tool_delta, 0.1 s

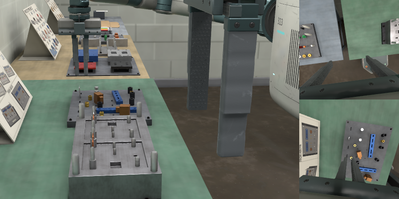R -212 322 1346, 0 100 -1, 99 0 11, 16. L 70 157 445, 0 100 0, -12 0 99, 128. Base. Camera 435, 0 29 96, 100 -1 0

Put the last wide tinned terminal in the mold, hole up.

R564493518500501500500 L500500500500500500500 B500500500
